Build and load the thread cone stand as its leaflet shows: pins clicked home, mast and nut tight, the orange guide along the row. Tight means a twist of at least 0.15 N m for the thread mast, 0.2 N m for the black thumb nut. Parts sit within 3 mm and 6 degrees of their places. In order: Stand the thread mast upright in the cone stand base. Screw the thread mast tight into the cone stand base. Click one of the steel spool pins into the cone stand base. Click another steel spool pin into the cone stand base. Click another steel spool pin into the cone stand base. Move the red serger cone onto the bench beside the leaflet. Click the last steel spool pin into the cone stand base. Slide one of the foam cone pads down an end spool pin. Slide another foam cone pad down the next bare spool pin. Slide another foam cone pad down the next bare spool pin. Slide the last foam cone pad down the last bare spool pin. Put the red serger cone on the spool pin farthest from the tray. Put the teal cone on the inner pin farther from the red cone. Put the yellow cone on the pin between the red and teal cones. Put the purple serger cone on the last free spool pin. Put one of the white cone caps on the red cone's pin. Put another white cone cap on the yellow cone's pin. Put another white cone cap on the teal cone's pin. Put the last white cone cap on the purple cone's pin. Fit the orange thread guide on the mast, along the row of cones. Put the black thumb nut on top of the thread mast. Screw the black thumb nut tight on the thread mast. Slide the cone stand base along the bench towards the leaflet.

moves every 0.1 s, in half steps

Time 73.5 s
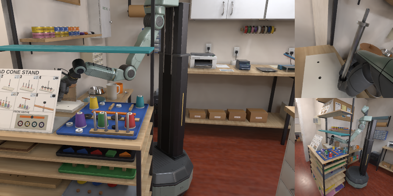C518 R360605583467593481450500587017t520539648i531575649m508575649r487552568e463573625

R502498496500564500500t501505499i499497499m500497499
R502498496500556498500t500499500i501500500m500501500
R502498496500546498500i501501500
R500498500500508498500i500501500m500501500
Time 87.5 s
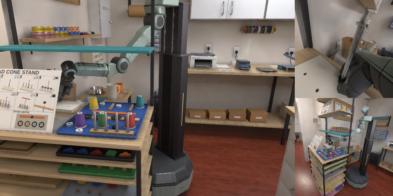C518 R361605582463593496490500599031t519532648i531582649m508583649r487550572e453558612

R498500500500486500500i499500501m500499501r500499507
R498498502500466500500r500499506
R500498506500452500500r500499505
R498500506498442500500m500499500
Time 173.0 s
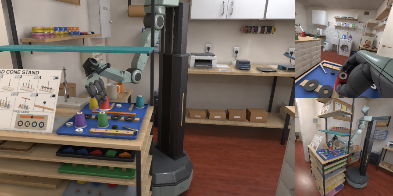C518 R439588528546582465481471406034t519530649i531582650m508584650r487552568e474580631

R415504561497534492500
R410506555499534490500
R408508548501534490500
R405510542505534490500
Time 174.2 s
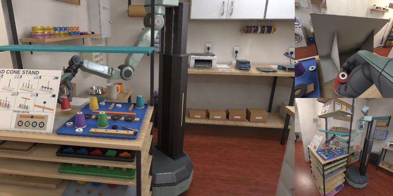C518 R383595547530584455421495439034t519530649i531582650m508584650r487552568e458573635

R474528498510510499500
R490522499506504500500
hold
hold
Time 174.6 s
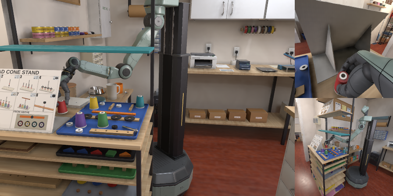C518 R377600547528586458417500444034t519530649i531582650m508584650r487552568e457572633

R500504500
R500510500t501506499i499497499
Rt500502500i500499500m500498500
Rt500499500i500501500m500501500
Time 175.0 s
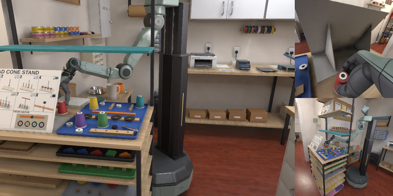C518 R377601547528587458417500444035t520529649i531583650m508584650r487552568e457572633

hold
Ri500501500m500501500
Rt500499500i500501500m500501500
Rt500497500i500503500m500504500
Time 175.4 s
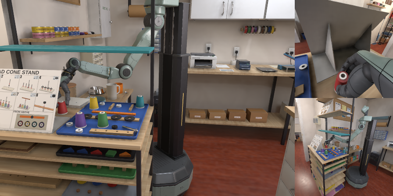C518 R377601547528587459417500444038t519528649i531584650m508586651r487552568e457572633

Rt500493500i500506500m500507500r500499503
Rt500492500i500508500m500507499r500499506
Rm500504499r500499506
Rr500499506
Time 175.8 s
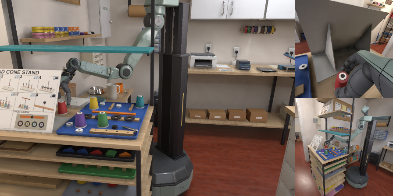C518 R377601547528587459417500444053t519520649i531592650m508593650r487551573e457572633

Rr500498505
Rr500498504
Rr500499503
hold
hold
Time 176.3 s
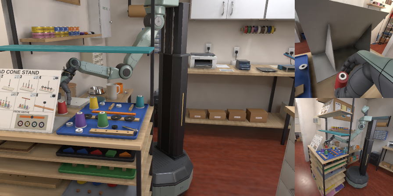C518 R377601547528587459417500444055t519519649i531593650m508593650r487548580e457572633

R500480500
R500462504
R502460522
R505466540
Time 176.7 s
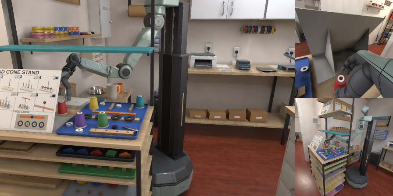C518 R378594550528587459417500444055t519519649i531593650m508593650r487549580e456572634

R508480546
R507496540
R504502522
hold
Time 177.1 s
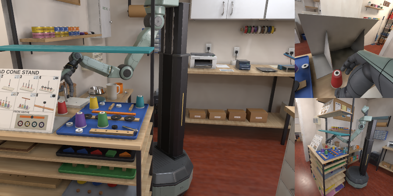C518 R379592557528587458417500445055t519519649i531593650m508593650r487549580e458574638

hold
hold
hold
Rt500499500i499501500m500499500
Rt500493501i497510502m499489496
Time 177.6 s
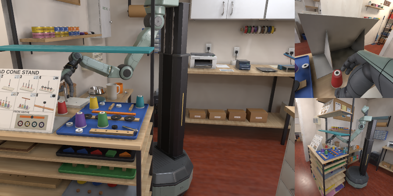C518 R379593557528587459417500444055t519519649i531593650m508593650r487549580e458574638

Rt500481501i495521501m498470476
Rt501475500i493522500m499463453
Rt501478499i493518498m500476454
Rt500486498i494512497m501490471
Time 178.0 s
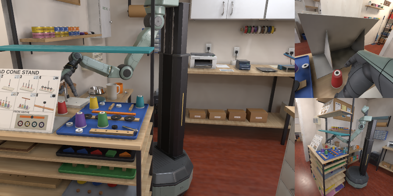C518 R379593557528587459417500444077t520491649i522621650m507554600r487549580e458574638

Rm501499487
Rm501499493
hold
R508498495498498500500t500504501i500496501
